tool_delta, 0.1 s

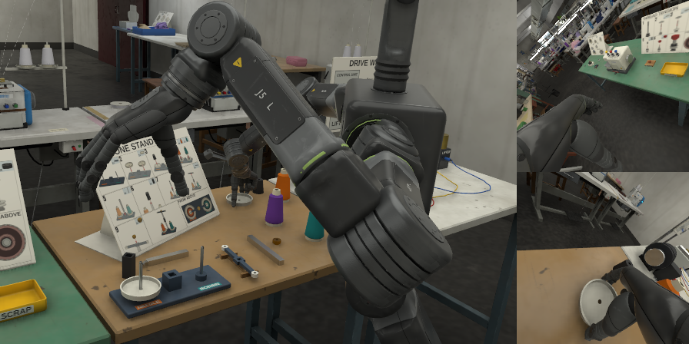R -17 698 1761, 0 100 1, 31 -1 95, 90, tips 15 -5 125, 24 102 125, 7 98 125, -10 40 66, -22 39 60. L -140 258 666, 0 100 1, 99 0 15, 96, tips 15 12 123, 21 -106 124, 4 -106 125, -13 -107 122, -28 -104 102. Base. Camera 711, 2 32 95, 100 -7 0

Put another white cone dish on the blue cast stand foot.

R500498502501500500482t501517501i500494502m500496501r500500497l501501498 L500500500500500500500 B500500500
